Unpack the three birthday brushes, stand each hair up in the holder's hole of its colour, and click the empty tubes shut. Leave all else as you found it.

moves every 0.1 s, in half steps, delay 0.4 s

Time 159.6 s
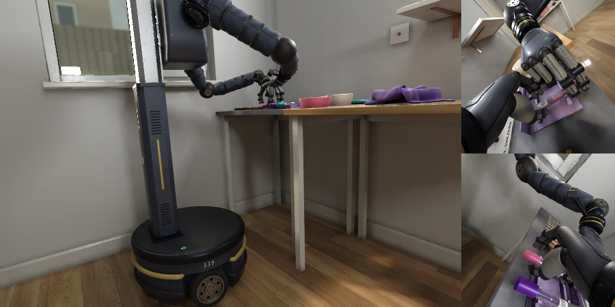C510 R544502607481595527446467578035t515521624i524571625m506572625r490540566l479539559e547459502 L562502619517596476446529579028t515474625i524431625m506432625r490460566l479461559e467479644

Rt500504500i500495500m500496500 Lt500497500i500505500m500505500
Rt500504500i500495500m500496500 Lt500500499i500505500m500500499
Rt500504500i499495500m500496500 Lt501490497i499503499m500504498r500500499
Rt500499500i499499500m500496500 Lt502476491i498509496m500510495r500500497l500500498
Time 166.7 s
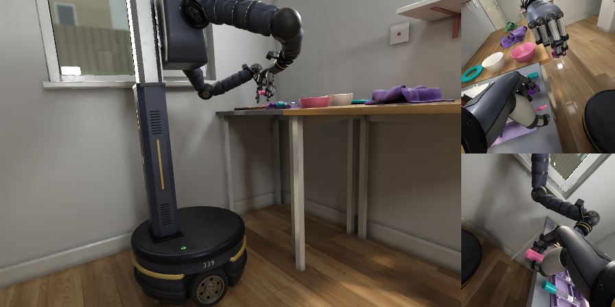C510 R537489568481594527446467577014t515530625i525558626m507560625r490543556l478542551e541447463 L541499604479594472439509578033t515486624i515419625m506457575r490460566l478460559e465481643

Rt503513496 Lt500497500
Lt500498499i500505499m500500499r500500499
Lt500498500i500501500m500499500r500499500
Lm500499500r500500501
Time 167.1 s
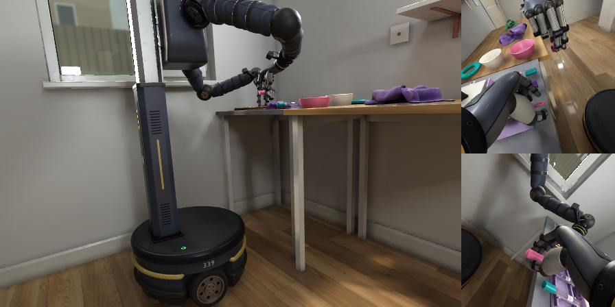C510 R537489568481594527446467577014t515530625i525558626m507560625r490543556l478542551e541447463 L541504604479594472438509578016t515476624i515432625m506457574r490460566l478460559e463482642

L500500500t500498500i500503500m500500501r500500501
L500502500t500496500i500505500
L500506500t500496500
Lt500496500i500505500
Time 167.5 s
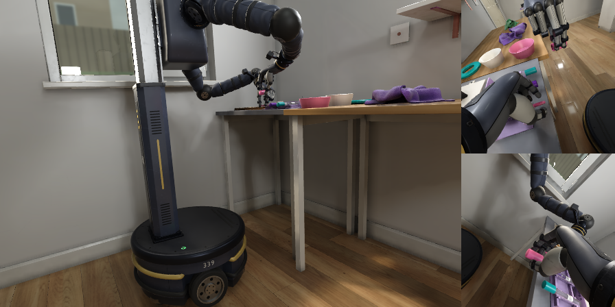C510 R537489568481594527446467577014t515530624i525558626m507560625r490543556l478542551e541447463 L541504604479594472438509578012t515473624i516435625m506457574r490460566l478460559e463482642

Lt499496500i500505500
Lt500496500i501505500
Lt500496500i501505500
Lt500496500i500505500
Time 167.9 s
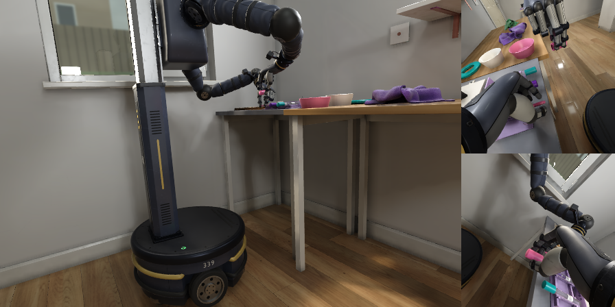C510 R537489568481594527446467577014t515530624i525558626m507560625r490543556l478542551e541447463 L542504604479594472438509578008t515470624i516438625m506456575r490460567l478460559e463482642

Rt504513497i497492497 L499500498t500496500i500505500
Lt500497499i500504498m500500499r500500499
L495500496t501493497i502508496m500500497r500500497l501500498
L491500494t501491497i502508496
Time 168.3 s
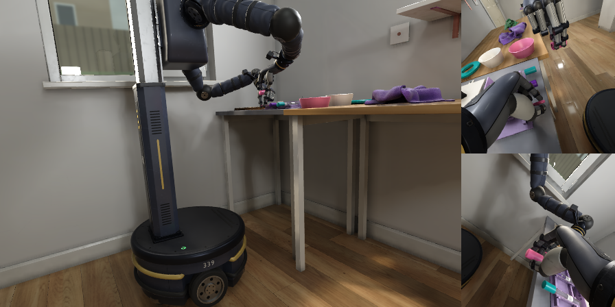C510 R537489568481594527446467577014t515530624i525558626m507560625r490543556l478542551e541447463 L542505604479594472438509578001t515466624i516443626m506456575r490460567l478460559e463482642

L487500492t501490497i501508497m500500497r500500497l501500497
Lm500500497r500500497
L496500498m500500497r500500497l501500498
Rt501513497i499491497m499497499 Lm500500497r500500497l500500498
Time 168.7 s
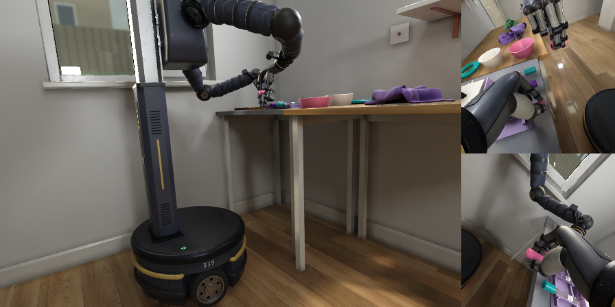C510 R537489568481594527446467577014t517530625i523559626m506560625r490543556l478542551e541447463 L541505603479594472438509578000t515465624i516446625m506456574r490460566l478460559e463482642

hold
Lm500500497r500500497l500500498
L496498498
L491498494m500500497r500499497l500499498
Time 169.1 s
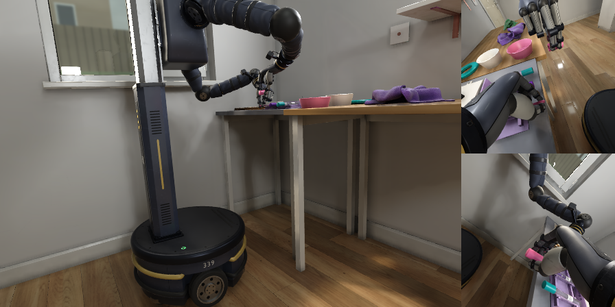C510 R537489568481594527446467577014t517530625i523559626m506559625r490543556l478542551e541447463 L539505602479594472438509578000t515463624i516446625m506456570r490460562l479460556e461483641

L483500489
L480500487m500500497l500499498
L481500489
L487500492m500499498r499499499l500499499
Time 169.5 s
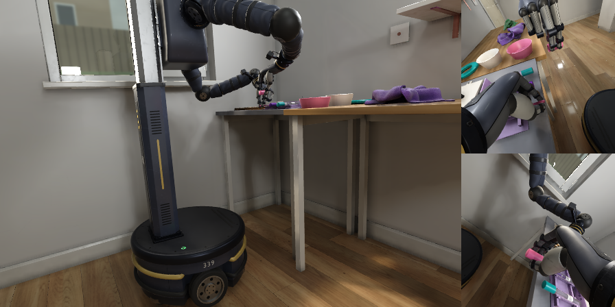C510 R537489568481594527446467577014t516530625i524559626m506560625r490543556l478542551e541447463 L539505602479594472438509578000t515464624i516446625m506456567r490460559l479460553e461483641

L494500494
L499500498501502502500
Lr500498499
L500498500500500500500
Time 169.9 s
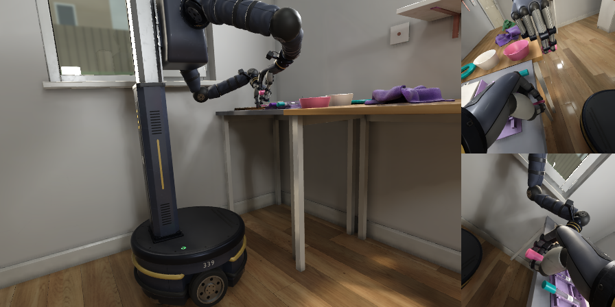C510 R537489568481594527446467577014t516530625i524559626m506560625r490543556l478542551e541447463 L535505600479594472438509578000t515464624i516446625m506456564r490459557l478459551e458485641

hold
L498500501
hold
hold
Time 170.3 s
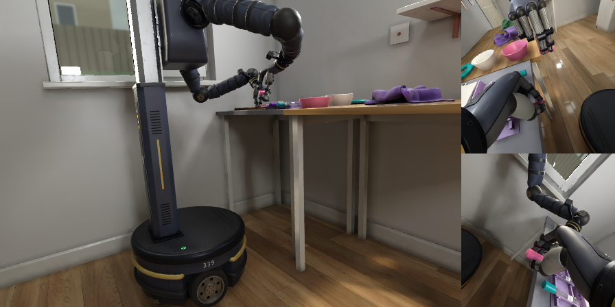C510 R537489568481594527446467577014t516530625i524559626m506560625r490543556l478542551e541447463 L535505599478594473438508578000t515464624i516446625m506455563r490458556l478458551e458485641

Lt501496499i501504499
Lt501500500i500501500
Lt500502500i500499500
Lt500503500i500497500
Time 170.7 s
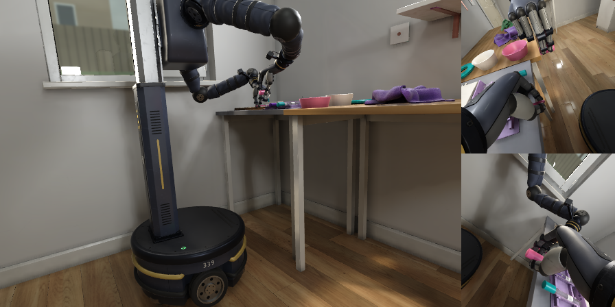C510 R537489568481594527446467577014t516530625i524559626m506560625r490543556l478542551e541447463 L535505599478594472438509578000t515464624i516446625m506455563r490457556l478458551e458485641

Lt500503500i500496500
Lt500507500i499491500m500500502r500501502l500501501
Rt501513496m500497499 Lt500505500m500500504r500504503l501503503
Li499494500m500501504r500501505l500501504
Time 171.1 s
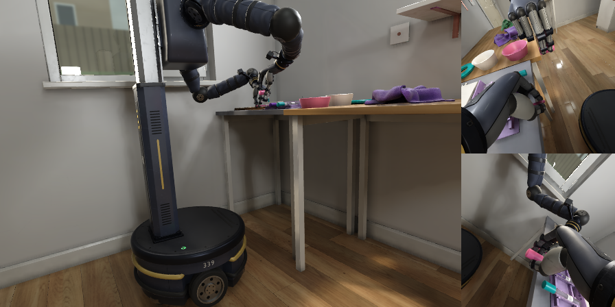C510 R537489568481594527446467577014t516530625i524559626m506560625r490543556l478542551e541447463 L535505599478594472438509578000t515465624i516445626m506455563r490457556l478458551e458485641

Lm500501507r500501504l501501503
Lm500500504r500499505l500499504
L504500502m500499504r500501505l501501504
L511500505500502500500m500500502l501501504
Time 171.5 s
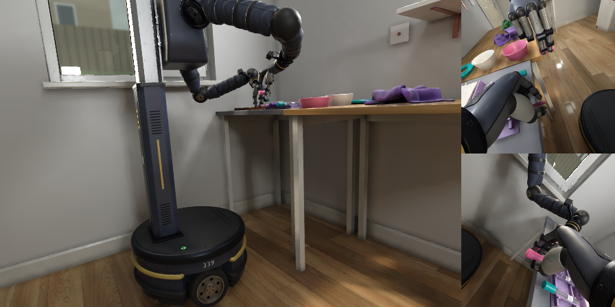C510 R537489568481594527446467577014t516530625i524559626m506560625r490543556l478542551e541447463 L535505599478594472438509578010t515471624i516437626m506455565r490458557l478460552e458485641

L520498513500504500500m500500502r500500502
L530498521500506500500m500500502r500500501l500500501
L533498521500508500500m500500502
L527498516499506498500
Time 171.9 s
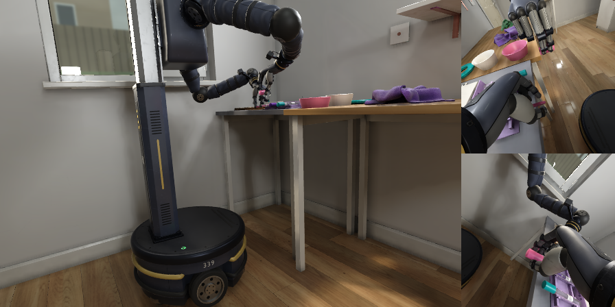C510 R537489568481594527446467577014t515530625i524559626m506560625r490543556l478542551e541447463 L535505599478594472438509578011t515472624i515435626m506456571r490459563l478460557e458485641

L515498509
L505498504502502499500
L501500502
L500500500500500500500
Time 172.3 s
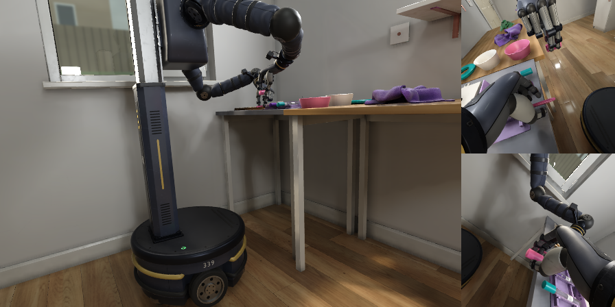C510 R537489568481594527446467577014t515530625i524559626m506560625r490543556l478542551e541447463 L540505603477594473441509580011t515472624i515435626m507456573r490460566l479461559e464482642

hold
L500502500t500495500i500506500
L498504501
L498506501i500506500
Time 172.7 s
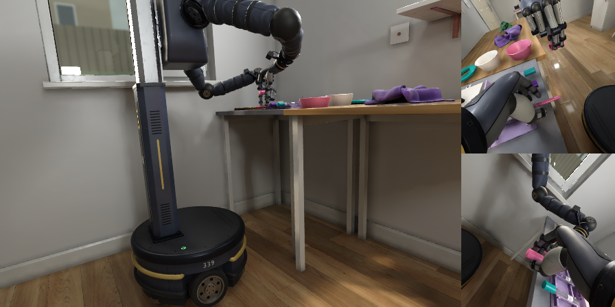C510 R537489568481594527446467577014t515530625i524559626m506560625r490543556l478542551e541447463 L543504604477594474443509582011t515472624i515435626m507456574r490460566l479461559e466480642

L501504502t500496500i501506500
L501504502t500496500i501506500
Lt500496500i501506500
L500500500499500503500t500496500i501506499
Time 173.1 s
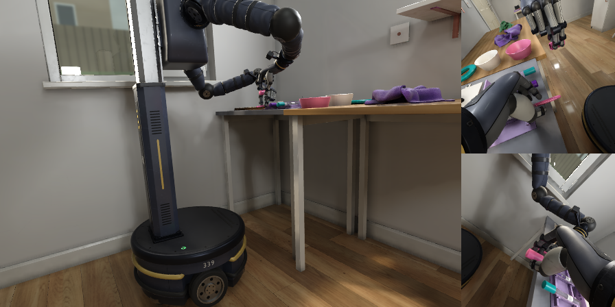C510 R537489568481594527446467577014t515530625i524559626m506560625r490543556l478542551e541447463 L543505604477594474443509582006t515469624i515439626m507456574r490460566l479461559e466481642

Lt500498499
L495500496498498504500t501493498i501508497m500500499r500500499l500500499
L488500493496498505500t501488496i502511495m500500497r500500497l501500497
L481498489496498505500
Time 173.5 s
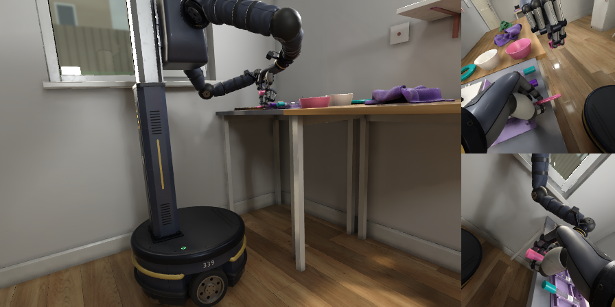C510 R537489568481594527446467577014t515530625i524559626m506560625r490543556l478542551e541447463 L543506605477594474443509582000t515465625i516445627m507456574r490460566l479461559e466481642

L473498482496498505500t501487496i502511496m500500497r500500497l501499497
L464500474m500500497r500500497l501499497
L452500467m500500497
L444498462m500500497r500500497l500500498
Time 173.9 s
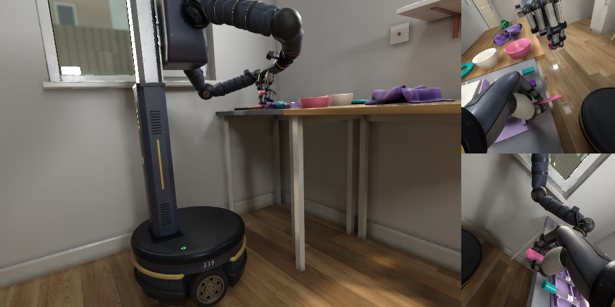C510 R537489568481594527446467577014t515530625i524559626m506560625r490543556l478542551e541447463 L542506604475593472442509581000t515464624i516447626m507456573r490460565l479461558e466481642

R500500500499500498500 L440498460t502490496m500500497r500499497l500500498
Rt503513497i498490497 L443494464503498501500e453520488
L446482473506496498500m500500497r500499498l500499498
L460464490514492496500
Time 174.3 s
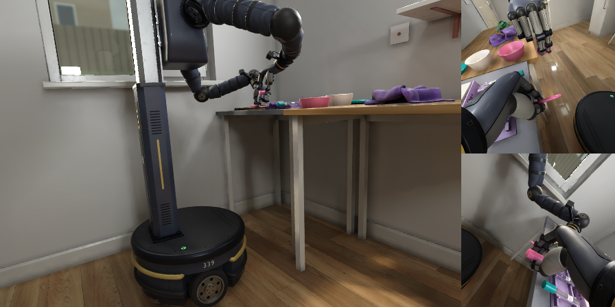C510 R537489568481594527446467577014t515530625i524559626m506560625r490543556l478542551e541447463 L532505597473592470441509580000t515462624i517447625m507456568r490460561l479460554e460484641

L474450512523486495500m500500497r499499498
L495450532527482494500
L517458551529480493500m500499499l500499499
L531470566531480492500
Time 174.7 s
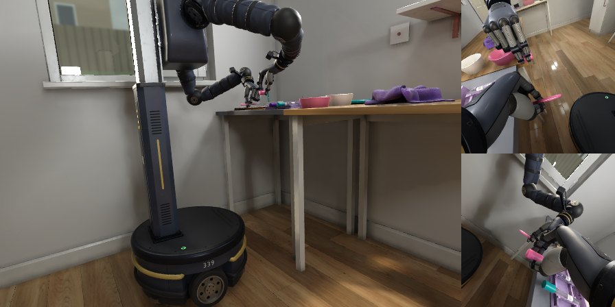C510 R538489568482595527446468577014t515530625i524558626m506560625r490543556l478542551e541447463 L521502591475593473439507579000t515462623i517448625m507456565r490459558l479460552e449488639

L542480575531480492500
L546484577531480492500
L547484579531480492500e528476525
L549484578532480491500e528476520
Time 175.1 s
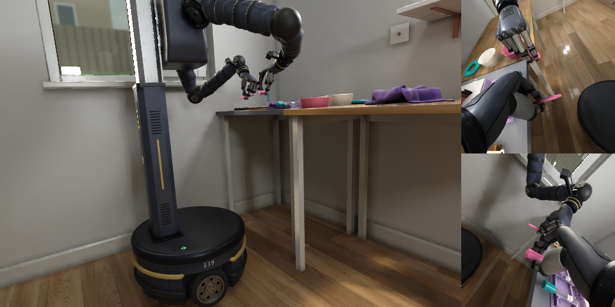C510 R538489568482595527446468577014t515530625i524558626m506560625r490543556l478542551e541447463 L521493600482598490429495570000t515462623i517448625m507455563r490458556l478459551e450486645

L549486578532480491500
L549486578532480491500
R498500501 L547486579532480491500
L549486578532480491500
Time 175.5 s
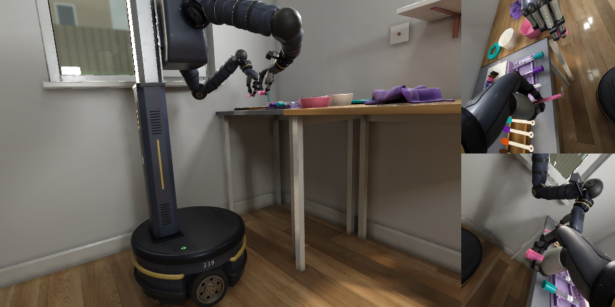C510 R538489568482595527446468577014t515530625i524558626m506560625r490543556l478542551e541447463 L530490615488599507420486558000t515462623i517448625m507455563r490458556l478458551e456480651

L549486578531480492500
L549486578531480492500
L549488578532480491500
L549488578531480489500
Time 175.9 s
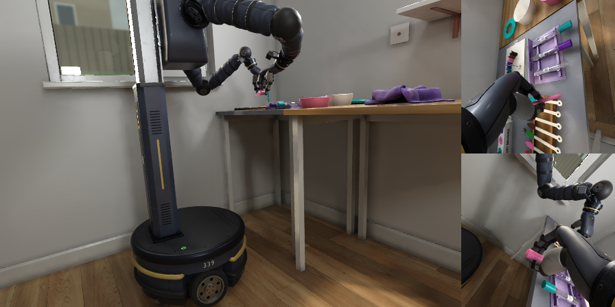C510 R537489569482595527446468577014t515530625i524558626m506560625r490543556l478542551e541447463 L542486635491595531410479539000t515462623i517448625m507455563r490458556l478458551e461474656

L549488578531480489500
L549488578532480491500
L550488580532480491500
L552488579532480491500
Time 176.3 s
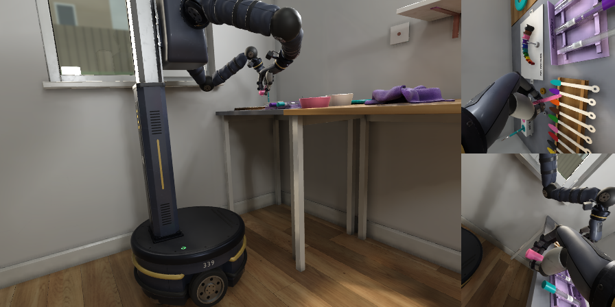C510 R537489569482595527446468577014t515530625i524558626m506560625r490543556l478542551e541447463 L553483653490586551404478520000t515462623i517448625m507455563r490458556l478458551e467469659

L551488577532480491500
L551488577531480489500
L552490579531482489500t503490497r500499500
L545496576529482490500
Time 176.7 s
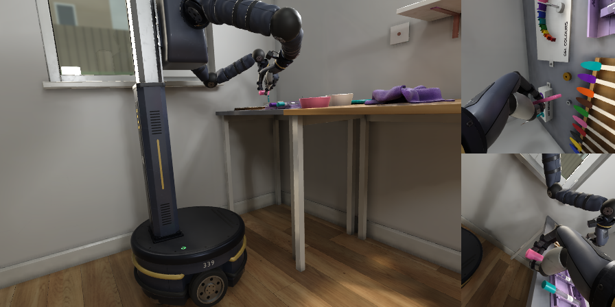C510 R537489569482595527446468577014t515530625i524558626m506560625r490543556l478542551e541447463 L563480671486572568402482500000t515462623i517448625m507455563r490458556l478458551e473464660

L534504573528484491500
L518516567524486493500
L502528561520488494500
L490536550516490495500
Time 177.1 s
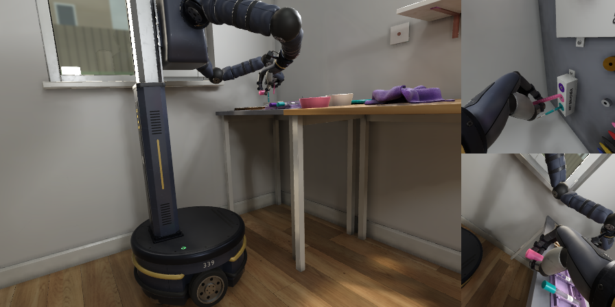C510 R537489569482595527446468577014t515530625i524558626m506560625r490543556l478542551e541447463 L572477686480558579402489483000t515462623i517448625m507455563r490458556l478458551e481458657

L489536538511494495500
L492530524508496497500
L496520512
L498510504
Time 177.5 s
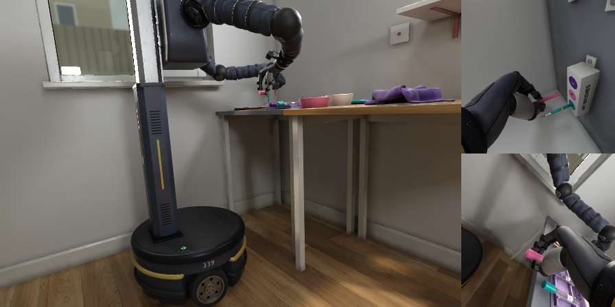C510 R537489569482595527446468577014t515530625i524558626m506560625r490543556l478542551e541447463 L576480703472543586405499470000t516462623i517448625m507455563r490457556l478458551e486455655

Lt499492498i501509497
Li501509496
L500500500t498499501i499500500m500502511r500503510l501503509
Lt499498501
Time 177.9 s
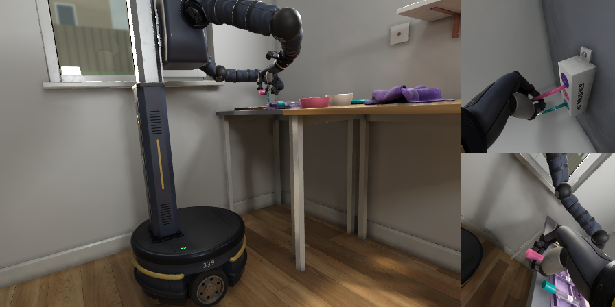C510 R537489569482595527446468577014t515530625i524558626m506560625r490543556l478542551e541447463 L574485708471540587406502467000t517460623i517450625m507455563r490457556l478458551e486456654

L501500497t499497501
L499498496t500497499i500503499
L498496494497500499500t501492497i502509497m500499499r500499498l500499499
L498496494t501492497m500500497r500500497l501500497
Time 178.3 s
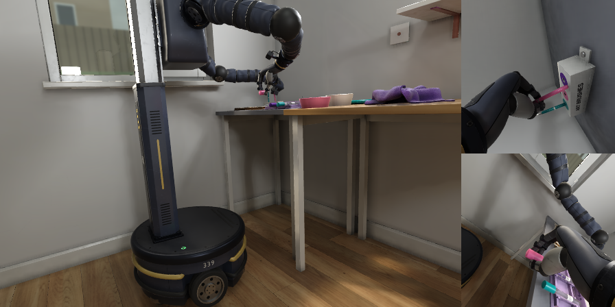C510 R537489569482595527446468577014t515530625i524558626m506560625r490543556l478542551e541447463 L574486708471540587406502467000t516460624i517449625m507456565r490458558l478459552e486456654

L501494490496500498500t500493498i501508498
L500494486494500499500t500494498m500500497r500500497l501500497
L499494484494500499500t500495498i500507498m500500497r500500497
L497494485496500498500m500500497l500499498
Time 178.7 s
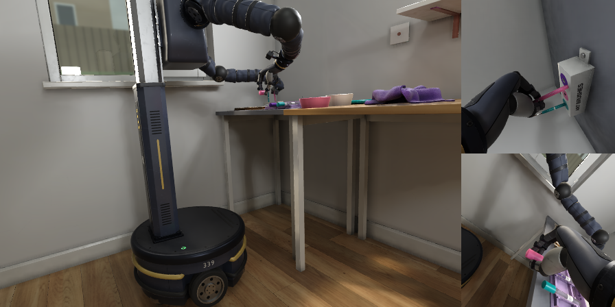C510 R537489569482595527446468577014t515530625i524558626m506560625r490543556l478542551e541447463 L574485707471541586405502467000t515459624i517448625m507456573r490460565l479461559e486456654

L498496487496500498500i501506498m500500497r500499498
L500498488494500499500l500499499
L501498490m500499500
L500498493r500499500
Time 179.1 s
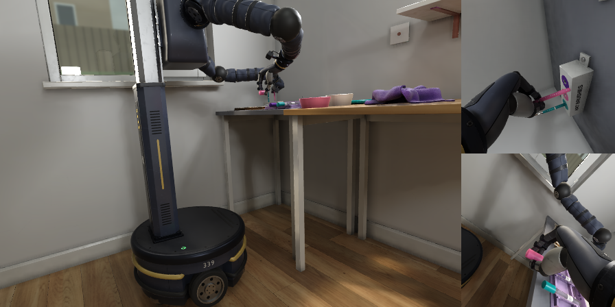C510 R537489569482595527446468577014t515530625i524558626m506560625r490543556l478542551e541447463 L574484704471544585405502467000t515460625i517449626m507456569r490460562l479461556e485457654

L499498496m500500501
hold
hold
Li501504499
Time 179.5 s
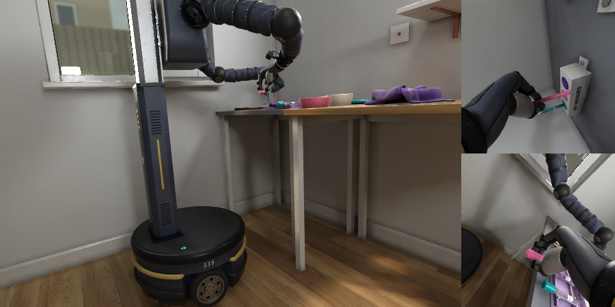C510 R537489569482595527446468577014t515530625i524558626m506560625r490543556l478542551e541447463 L574484702472547584405502467000t515461625i517450625m507456567r490459560l479460554e485457654

hold
L499500503
L499498506502502499500
L499498510506502498500
L499498517511504498500
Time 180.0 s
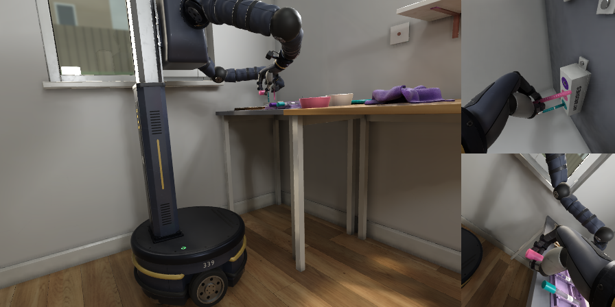C510 R537489569482595527446468577014t515530625i524558626m506560625r490543556l478542551e541447463 L574483701472547584405502467000t515461625i517450625m507456568r490459560l479460554e485458654

L501496523512506497500
L500494529514506496500
L500496529515508497500
L500498526515508497500
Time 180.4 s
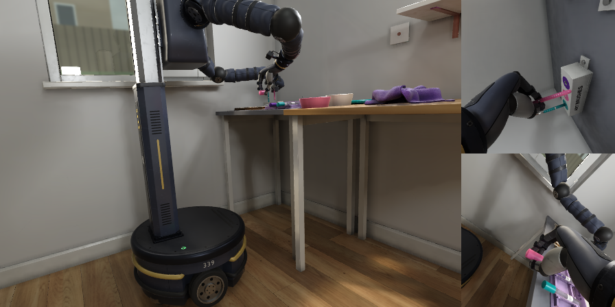C510 R537489569482595527446468577014t515530625i524558626m506560625r490543556l478542551e541447463 L574483702473545585405503468000t515461624i517450625m507456568r490459560l479460554e484458654

L499498524512506497500l500500501
L500498522512506497500
L502500521512506497500
L499502520511504498500
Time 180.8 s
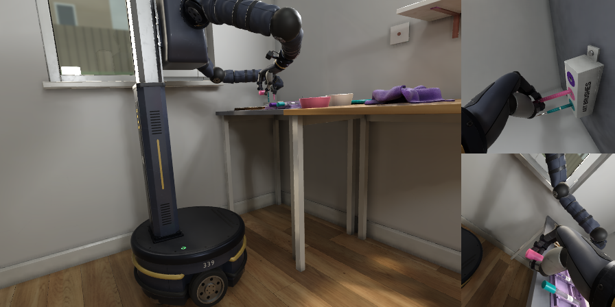C510 R537489569482595527446468577014t515530625i524558626m506560625r490543556l478542551e541447463 L575482708478537590404508473000t515461624i517450625m507456568r490459560l479460554e482458657

L499502517509504499500
L499500510
L501500504504502499500
hold
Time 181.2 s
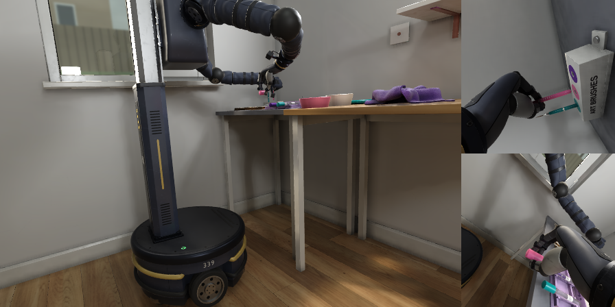C510 R537489569482595527446468577014t515530625i524558626m506560625r490543556l478542551e541447463 L575482713483529594403512479000t515461624i517450625m507456568r490459560l478460555e480458658

L500500500500500500500
hold
hold
hold
